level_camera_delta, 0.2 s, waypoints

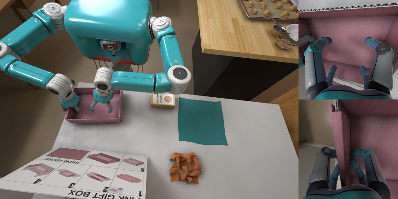R -365 715 321, -12 99 -1, 72 8 -69, 14, tips 0 -16 118, 12 0 117, 0 12 116, -15 0 117. L -207 670 324, -26 97 -2, 66 19 73, 101, tips 0 58 123, 57 0 123, 0 -57 123, -57 0 123. Base. Camera 1488, 4 88 47, 100 -5 0

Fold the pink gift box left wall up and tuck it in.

R499505500500500500486t500503499i494500497m500495498r510500496 L496485500500504492499t500499500i500500500m500500500r500500501 B500500500
